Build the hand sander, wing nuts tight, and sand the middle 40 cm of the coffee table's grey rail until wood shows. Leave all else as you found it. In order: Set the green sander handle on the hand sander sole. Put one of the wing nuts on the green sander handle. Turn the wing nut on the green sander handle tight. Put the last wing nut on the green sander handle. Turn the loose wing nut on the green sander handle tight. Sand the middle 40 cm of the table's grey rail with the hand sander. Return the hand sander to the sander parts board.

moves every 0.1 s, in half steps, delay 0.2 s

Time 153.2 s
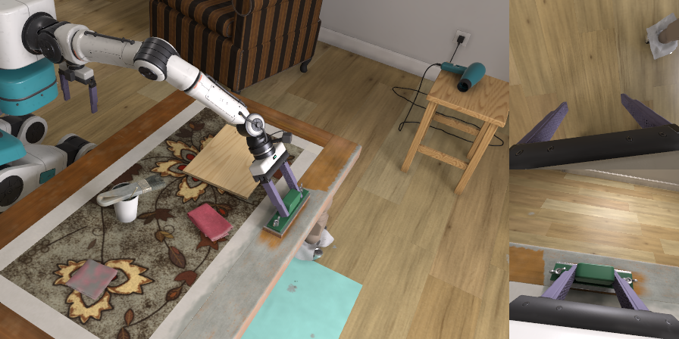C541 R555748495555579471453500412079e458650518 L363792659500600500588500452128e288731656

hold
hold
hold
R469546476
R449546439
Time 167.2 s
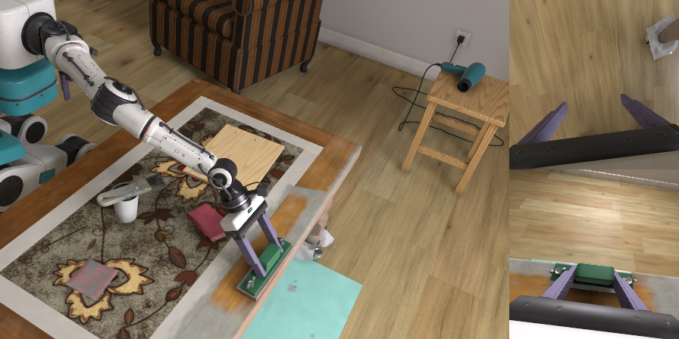C541 R542748448553579469450500413079e440671493 L363792659500600500588500452128e289731656

R435528401
R437528409
R475528479 L502500499
R519528556
R547528604 L500500500
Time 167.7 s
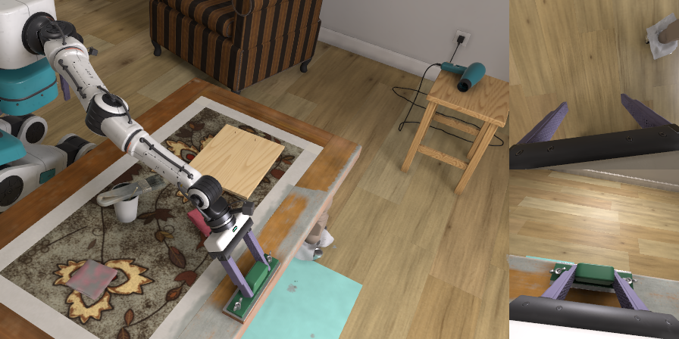C541 R533748432554579471452500412079e435677490 L364792659500600500588500452128e289731656

R551528607
R511528537
R470528462
R444526412
R436528407
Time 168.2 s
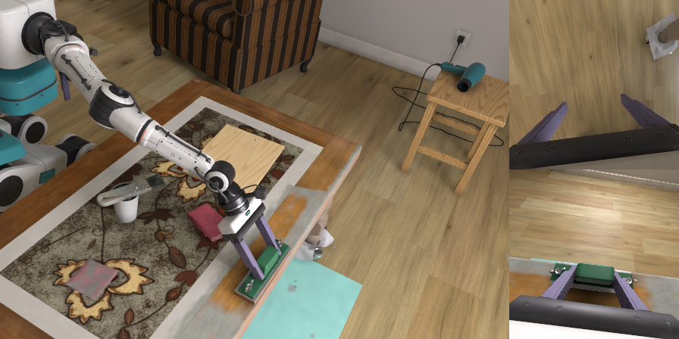C541 R539748443554579471453500412079e437674491 L363793659500600500588500452128e289731656

R476528481
R519528556
R545528601
R549528603
R513528536
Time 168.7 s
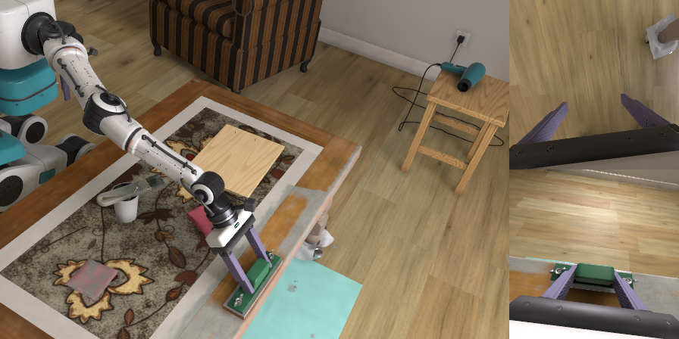C541 R537748440554579470451500413079e436674490 L364792659500600500588500452128e289731656

R470528462 L500498500
R445526414
R438528406
R477528478
R518528554
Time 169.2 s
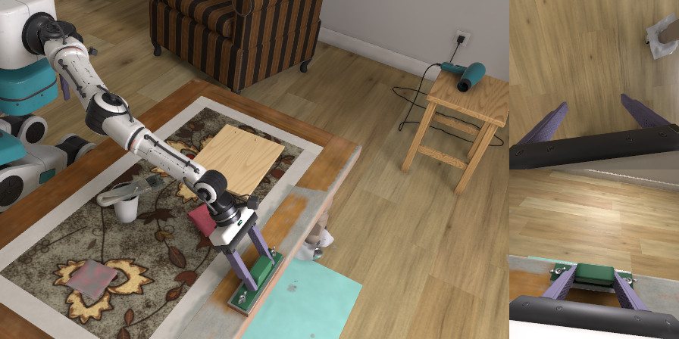C541 R534748433554579472454500411079e435678490 L363792659500600500588500452128e288731656

R545528601
R550528605
R511528537
R469526460
R444526412
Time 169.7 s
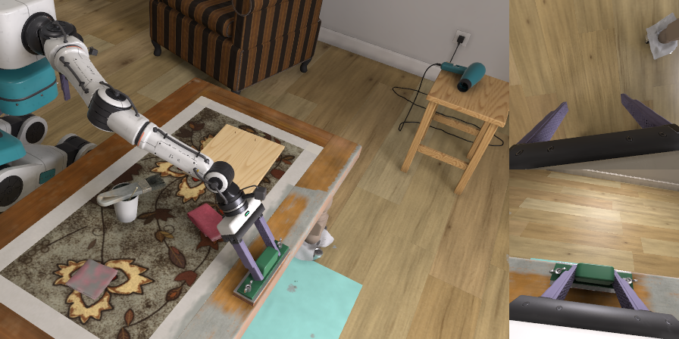C541 R541748446554579470451500413079e437674491 L363792659500600500588500452128e289731656

R438528406
R477528478 L502500499
R518528554
R545528601
R549528603 L500500500
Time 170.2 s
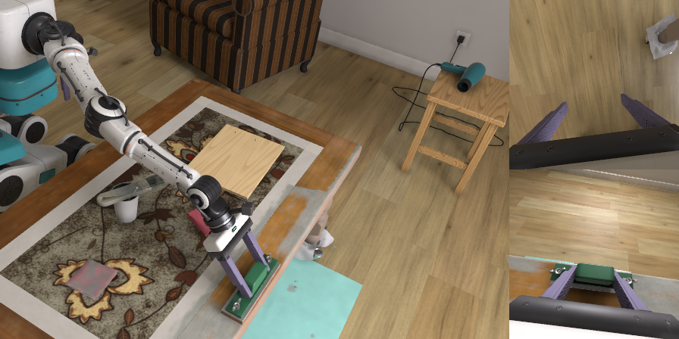C541 R534748435554579470451500413079e434677489 L364792659500600500588500452128e289731656

R511526537 L498500501
R469526460
R444526412
R438526406 L502498499
R477528478
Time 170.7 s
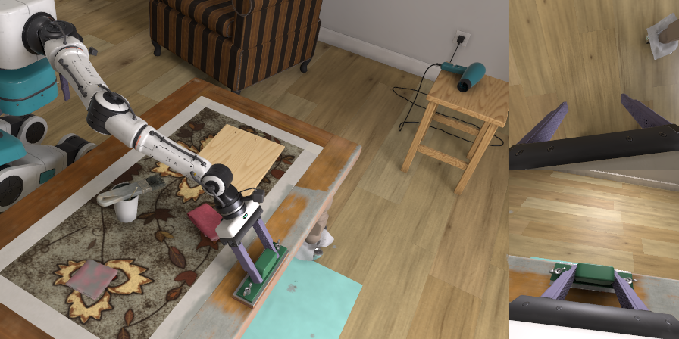C541 R536748437554579472453500412079e435678490 L363792659500600500588500452128e288731656

R520528553
R547528600
R554528612
R533528578 L500500500
hold
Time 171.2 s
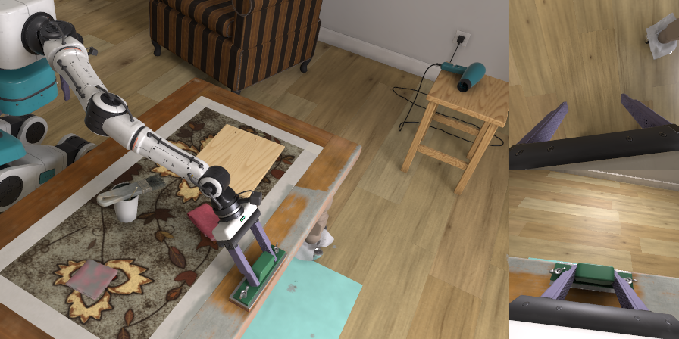C541 R540748445553579470451500413079e437675491 L364792659500600500588500452128e289731656

hold
hold
R513528536
R533526573
R547526604
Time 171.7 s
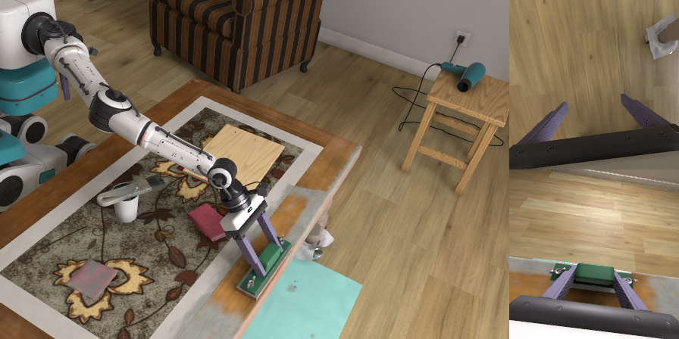C541 R542748449554579470451500413079e438675492 L363792659500600500588500452128e289731656

R550526609
R550526609
R550526609
R550526609
R548526610
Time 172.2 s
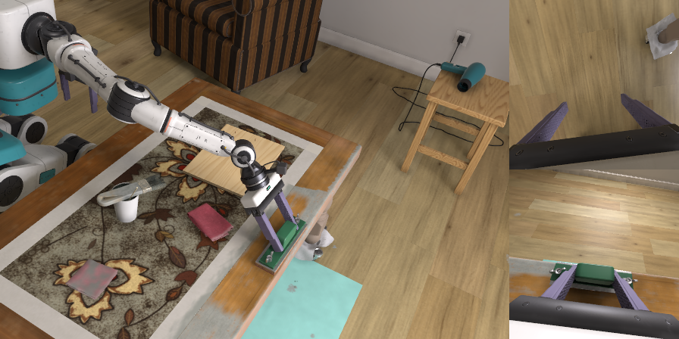C541 R556748474553579470451500413079e449673502 L363792659500600500588500452128e289731656

R547526613
R546524611
R524524569
R479524491
R447526431504496507500
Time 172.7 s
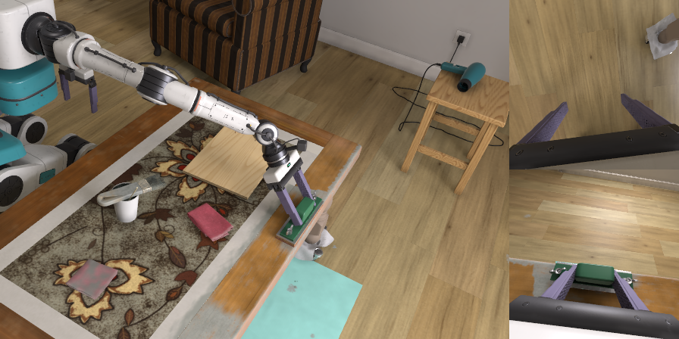C541 R569748496554579470451500413079e462671521 L363792659500600500588500452128e289731656

R432526398
R453524434 L502500499
R498526513
R533526578
R549526612
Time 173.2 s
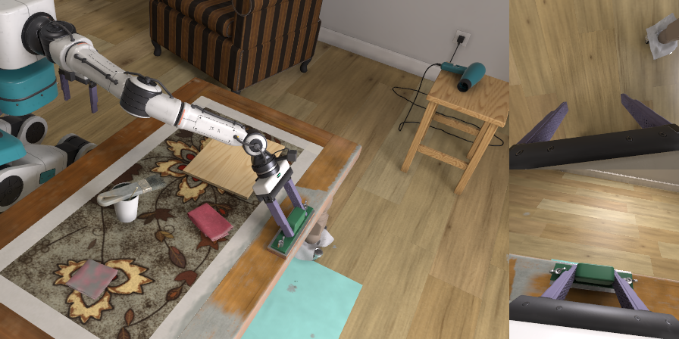C541 R561748483554579471453500412079e454673507 L364792659501600500588499452128e289731656

hold
R480526497 L498500501
R449526434
R432526396 L500500500
R454526432
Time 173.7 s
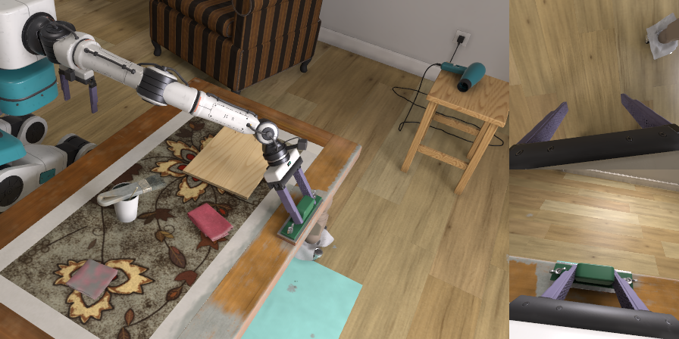C541 R565748491554579472453500411079e457672513 L363792659500600500588500453128e288731656

R497526515 L502500499
R530526577
R548526610
hold
R482526496 L500500500
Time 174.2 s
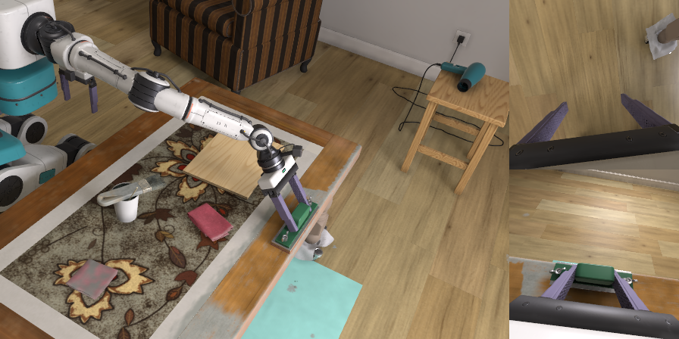C541 R567748493553579471452500412079e460671518 L364792659500600500588500452128e289731656

R448526433
R431526397
R452526433
R499526514
R532528576
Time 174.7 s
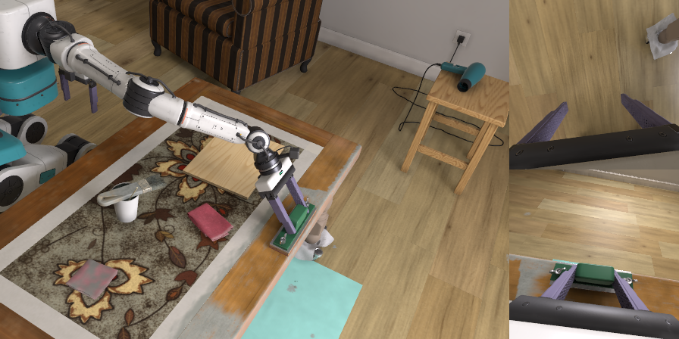C541 R561748483554579472454500411079e452674506 L363792659500600500588500452128e289731656

R550526609
R526524574
R480526497
R447526431
R431526394
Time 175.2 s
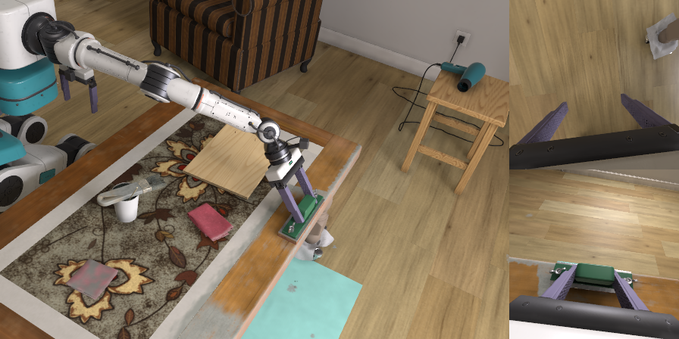C541 R568748495554579471453500412079e460672518 L363792659500600500588500452128e289731656

R454524432
R499526514
R530528577
R549524608
R527524572
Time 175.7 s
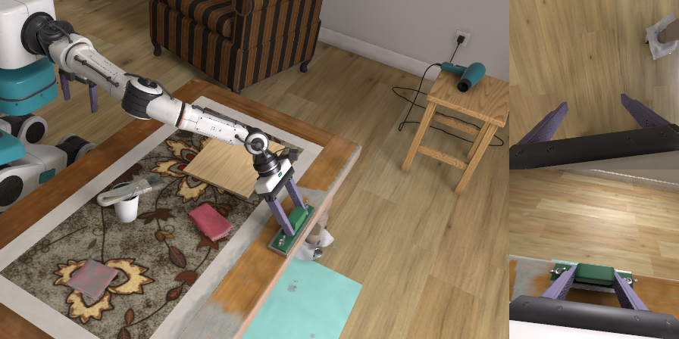C541 R564748488554579471452500412079e457674512 L364792659501600500588499452128e289731656

R481526494
R447526431
R431526394
R442524409
R464524451
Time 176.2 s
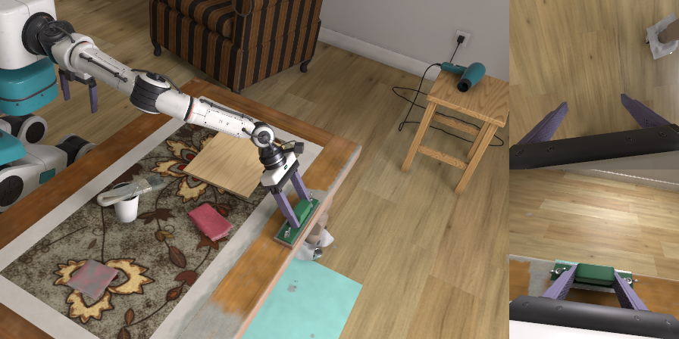C541 R562748485554579472454500411079e453675507 L363792659500600500588500452128e289731656

hold
R487524489503504505500
hold
hold
R497526511
R519526551
